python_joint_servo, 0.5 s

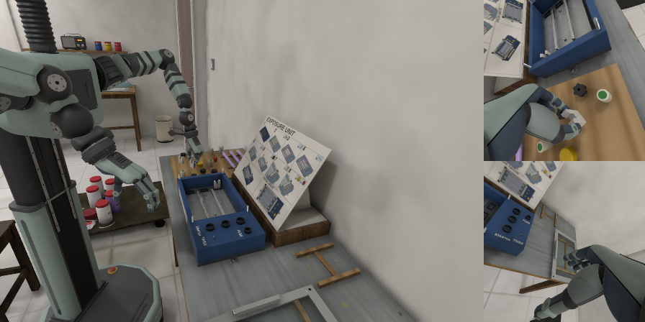R joints 139 55 37 134 51 24 -23, 442 -249 1059, 0 0 -100, 100 1 0, 81, tips 13 -8 104, 18 87 105, 3 87 105, -11 87 102. L joints 125 67 9 117 22 11 -82, 347 354 876, -28 14 -95, -86 41 31, 13, tips 13 -22 104, 13 -56 105, 5 -38 53, -9 -36 47. Torso joints 837. Base. Camera 741 -670 1376, -14 90 -42, 98 17 4
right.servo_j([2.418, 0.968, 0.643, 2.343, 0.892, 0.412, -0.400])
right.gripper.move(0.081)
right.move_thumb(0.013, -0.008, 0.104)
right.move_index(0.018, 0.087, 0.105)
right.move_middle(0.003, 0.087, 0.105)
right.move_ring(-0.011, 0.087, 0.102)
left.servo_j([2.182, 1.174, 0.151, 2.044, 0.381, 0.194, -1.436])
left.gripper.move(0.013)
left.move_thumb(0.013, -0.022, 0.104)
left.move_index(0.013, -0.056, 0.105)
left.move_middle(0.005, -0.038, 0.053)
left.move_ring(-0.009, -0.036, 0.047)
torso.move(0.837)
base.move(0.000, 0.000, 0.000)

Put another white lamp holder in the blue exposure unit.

right.servo_j([2.418, 0.968, 0.642, 2.344, 0.892, 0.413, -0.400])
right.move_middle(0.003, 0.088, 0.105)
left.servo_j([2.065, 0.837, 0.418, 2.210, 0.647, 0.466, -0.604])
left.gripper.move(0.000)
left.move_thumb(0.015, -0.042, 0.098)
left.move_index(0.016, -0.036, 0.098)
left.move_ring(-0.008, -0.036, 0.047)
